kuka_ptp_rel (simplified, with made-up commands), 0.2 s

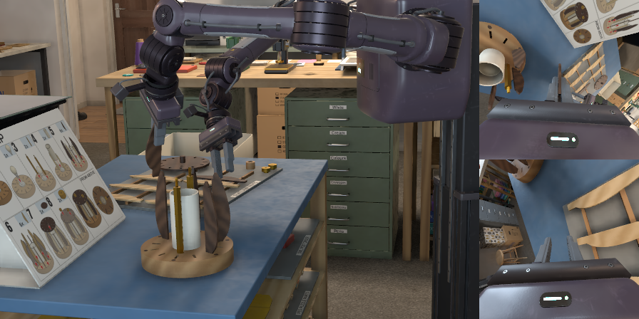R joints 100 68 -123 109 -38 27 -82, 442 -177 87, 1 66 -75, 61 -60 -51, 31. L joints 103 32 -98 74 -67 29 -24, 607 79 233, 6 -49 -87, 27 -83 49, 4. Torso joints 773. Base. Camera 668 1697 574, -14 -96 -24, -99 15 -4

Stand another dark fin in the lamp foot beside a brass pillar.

R: PTP_REL {A1 1.78, A2 1.39, A3 0.43, A4 2.12, A5 -6.30, A6 -4.26, A7 8.76}
L: PTP_REL {A1 1.54, A2 2.66, A3 -0.45, A4 -0.02, A5 -0.31, A6 -6.67, A7 3.70}
L: GRIP(0.1)
